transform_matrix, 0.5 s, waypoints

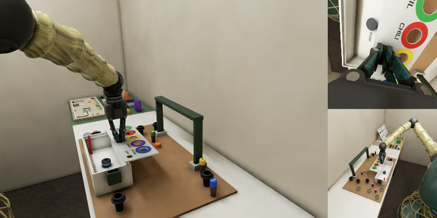R 659 -246 168, 1 -2 -100, 100 -7 1, 11. Base. Camera 435 -1068 538, 45 84 -30, 87 -48 -5
matrix: 0.066 0.998 0.007 0.659 0.998 -0.066 -0.018 -0.246 -0.017 0.008 -1.000 0.168; gripper: 0.011
base: 0.000 0.000 0.000

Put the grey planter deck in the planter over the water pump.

matrix: 0.066 0.998 0.009 0.622 0.998 -0.065 -0.008 -0.190 -0.008 0.010 -1.000 0.166; gripper: 0.000
